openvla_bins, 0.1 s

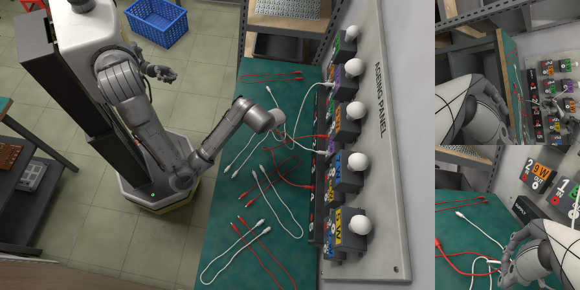R 206 -87 1092, -8 28 96, 87 -45 20, 0, tips 19 46 123, 24 56 125, 7 49 67, -11 47 60. L -230 -312 1267, 46 63 -63, -85 11 -52, 11, tips 16 -31 123, 18 -70 124, 7 -47 80, -11 -44 71. Base. Camera 1868, -2 -45 -90

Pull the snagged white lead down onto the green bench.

124 123 130 128 127 127 0 128 128 128 128 128 128 128 128 128 128 128 128 128 128 128 128 128 128 27 128 128 128 128 128 128 128 128 128 128 128 128 128 128 128
